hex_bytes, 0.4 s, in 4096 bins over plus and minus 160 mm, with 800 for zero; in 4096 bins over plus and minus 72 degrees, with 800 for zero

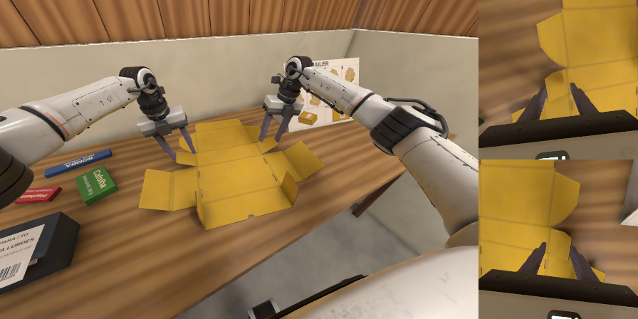R 123 375 533, -19 98 4, 95 18 26, 62. L -204 375 442, 14 98 14, 95 -17 27, 62. Base. Head -19 43. Camera 430, 0 68 73, 100 0 0

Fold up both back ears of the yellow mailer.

8105B56F09967FA81F87C815A486DE66E7F47DB872800800800800800
